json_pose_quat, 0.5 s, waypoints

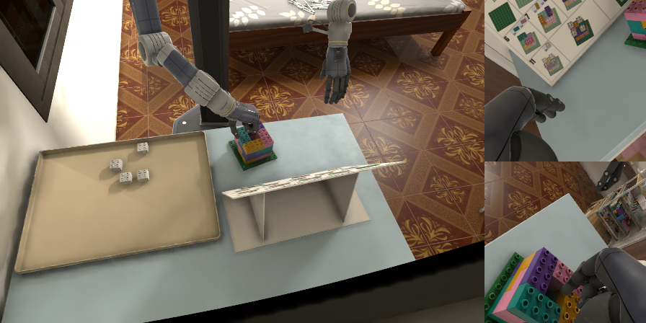R 482 132 110, 14 8 -99, -34 94 3, 23, tips 15 21 124, 15 74 126, 6 43 73, -10 41 63, -22 39 57. L 303 411 132, 0 0 -100, -100 0 0, 96, tips 15 12 123, 21 -106 124, 4 -106 125, -12 -107 122, -28 -104 102. Base. Camera 1063 81 836, -55 4 -84, 2 100 4
{"right": {"position": [0.482, 0.132, 0.110], "rotation": [0.078, -0.173, 0.981, 0.027], "gripper": 0.023, "thumb": [0.015, 0.021, 0.124], "index": [0.015, 0.074, 0.126], "middle": [0.006, 0.043, 0.073], "ring": [-0.010, 0.041, 0.063], "little": [-0.022, 0.039, 0.057]}, "left": {"position": [0.303, 0.411, 0.132], "rotation": [0.001, 0.708, -0.707, -0.002], "gripper": 0.096, "thumb": [0.015, 0.012, 0.123], "index": [0.021, -0.106, 0.124], "middle": [0.004, -0.106, 0.125], "ring": [-0.012, -0.107, 0.122], "little": [-0.028, -0.104, 0.102]}, "base": [0.000, 0.000, 0.000]}

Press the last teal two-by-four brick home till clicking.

{"right": {"position": [0.479, 0.143, 0.115], "rotation": [-0.020, -0.011, 0.998, 0.057], "thumb": [0.015, 0.019, 0.124], "index": [0.014, 0.074, 0.125], "ring": [-0.010, 0.041, 0.065], "little": [-0.022, 0.039, 0.059]}, "left": {"rotation": [0.000, 0.708, -0.707, -0.002], "ring": [-0.013, -0.107, 0.122]}}
